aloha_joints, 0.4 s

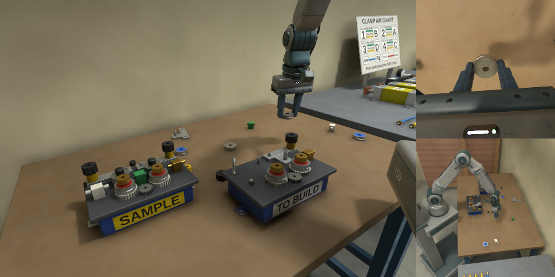R joints 31 35 -19 114 21 28 -6, 393 -356 104, 6 -9 -99, 85 52 0, 38. Torso joints 556. Base. Camera 345 397 359, 36 -83 -42, -92 -38 -5
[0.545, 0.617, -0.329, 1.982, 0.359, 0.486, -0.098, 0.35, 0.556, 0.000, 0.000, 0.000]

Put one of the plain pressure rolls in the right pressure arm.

[0.366, 0.433, -0.330, 2.229, 0.290, 0.409, -0.061, 0.26, 0.557, 0.000, 0.000, 0.000]
